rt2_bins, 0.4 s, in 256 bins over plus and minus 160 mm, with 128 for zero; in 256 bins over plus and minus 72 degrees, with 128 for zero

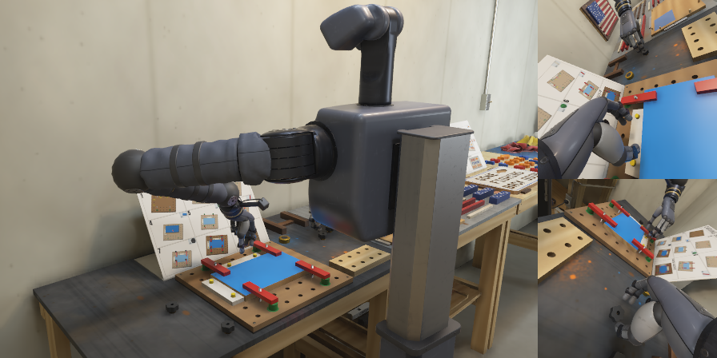R 505 -272 34, 0 0 -100, -9 100 0, 42, tips 15 18 124, 24 76 125, 7 76 125, -10 41 66, -21 40 59. L 443 95 70, 1 -1 -100, -62 79 -1, 43, tips 15 -18 124, 24 -76 125, 6 -76 125, -10 -40 65, -21 -39 59. Base. Camera -647 763 628, 79 -55 -26, -57 -82 0

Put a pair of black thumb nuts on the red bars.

0 128 128 124 128 128 128 142 128 128 128 128 128 128 128 128 128 128 128 128 128 128 128 116 170 128 128 128 158 141 128 128 128 128 128 128 128 128 128 128 128 129 128 128 128 128 128 128
